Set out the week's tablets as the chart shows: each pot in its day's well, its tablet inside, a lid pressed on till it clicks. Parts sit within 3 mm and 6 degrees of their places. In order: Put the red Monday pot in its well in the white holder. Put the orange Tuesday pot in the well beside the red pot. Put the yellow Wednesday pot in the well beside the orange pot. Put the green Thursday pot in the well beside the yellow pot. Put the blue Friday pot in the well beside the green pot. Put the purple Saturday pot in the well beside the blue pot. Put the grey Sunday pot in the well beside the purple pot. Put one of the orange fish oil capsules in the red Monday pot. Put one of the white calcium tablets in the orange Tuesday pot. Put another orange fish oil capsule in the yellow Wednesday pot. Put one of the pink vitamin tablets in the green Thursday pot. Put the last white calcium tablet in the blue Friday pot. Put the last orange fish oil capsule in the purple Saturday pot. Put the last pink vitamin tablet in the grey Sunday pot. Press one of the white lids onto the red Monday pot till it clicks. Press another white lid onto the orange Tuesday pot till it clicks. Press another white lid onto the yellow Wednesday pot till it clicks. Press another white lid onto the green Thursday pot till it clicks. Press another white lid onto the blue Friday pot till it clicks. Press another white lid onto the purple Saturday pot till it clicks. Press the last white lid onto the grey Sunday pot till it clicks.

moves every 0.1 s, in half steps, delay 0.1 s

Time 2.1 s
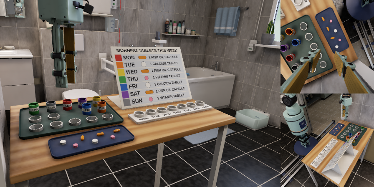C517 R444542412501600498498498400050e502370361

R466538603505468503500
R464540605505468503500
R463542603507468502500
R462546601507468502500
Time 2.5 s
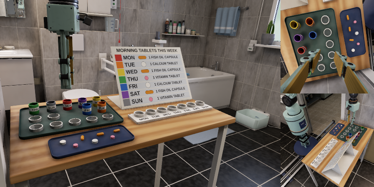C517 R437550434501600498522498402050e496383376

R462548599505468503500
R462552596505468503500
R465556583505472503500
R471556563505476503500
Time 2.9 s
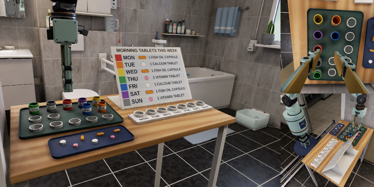C517 R430561453501600498543497410050e490400389

R480548542505484503500
R489538522505492503500
R495522507
R497510500504500502500
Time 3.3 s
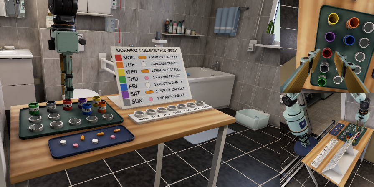C517 R428569459500600499550499414050e487407394

hold
hold
R500502500
R499514498
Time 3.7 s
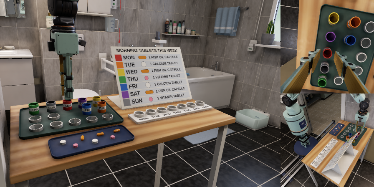C517 R427569459500600500550500414050e487407393

R499526498
R499532498
R499528498
R499522498
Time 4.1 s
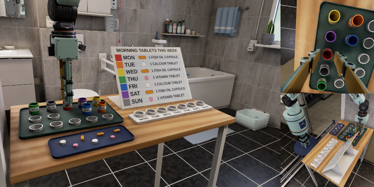C517 R427575459500600500550500413050e486410395

R500516500
hold
R500502500
R500500500500500500476
hold
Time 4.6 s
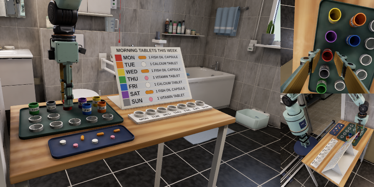C517 R427577459500600500550500413050e485412395

R500500500
hold
hold
hold
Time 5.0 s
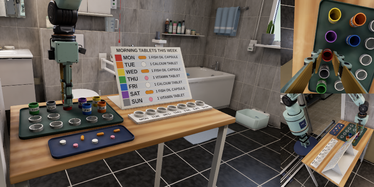C517 R427577459500600500550500413035e485412395

R500498500
R500482500
R504462499
R523438497
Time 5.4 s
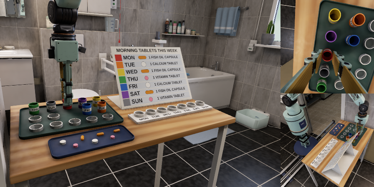C517 R427573459500600500550500414035e486409394

R545430494
R572440490
R591464487
R602482486
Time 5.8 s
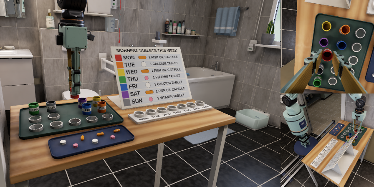C517 R441562457499600501550501414035e497395390

R608488486
R609496485
R609500485
R608500483
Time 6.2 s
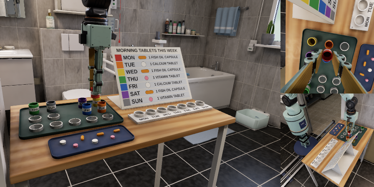C517 R464560454498600501550501413035e510386390

R607500485
R607502485
R608506486
R605512486
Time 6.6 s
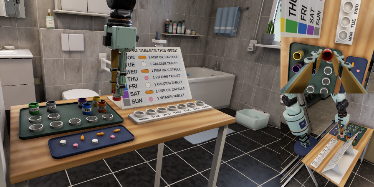C517 R487560450499600500550501414035e522379391

R598520487
R578530488
R553538492
R527538496
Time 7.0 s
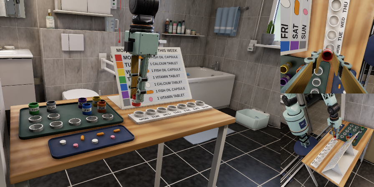C517 R503566448499600500550500414035e530379395

R508530501
R500516500
hold
hold
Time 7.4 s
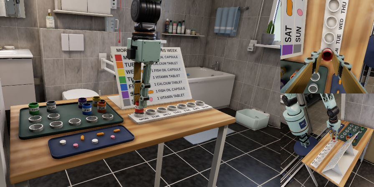C517 R504570448500600500550500414035e529382397

hold
R500510500
R500518500
R500522500
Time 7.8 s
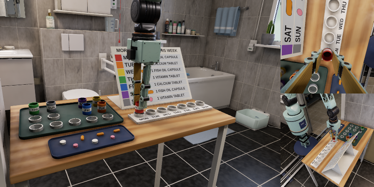C517 R504572448500600500550499414035e528383398

R500518500
R500512500
R500508500
hold
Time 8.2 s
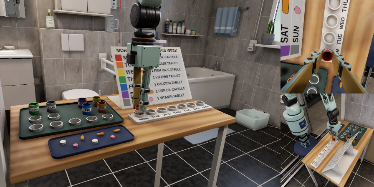C517 R504575448500600500550500413035e527385400

hold
R500502500500500500515
hold
hold
hold
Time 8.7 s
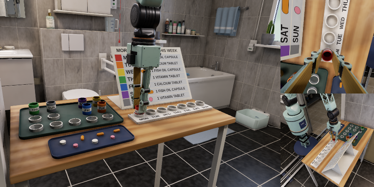C517 R504575448500600500550500414048e527385400

hold
hold
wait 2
R500482500
R497464500
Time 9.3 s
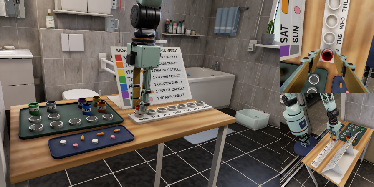C517 R504575448500600500550500413050e528384399

R487440503
R469434507
R442452514
R414482522
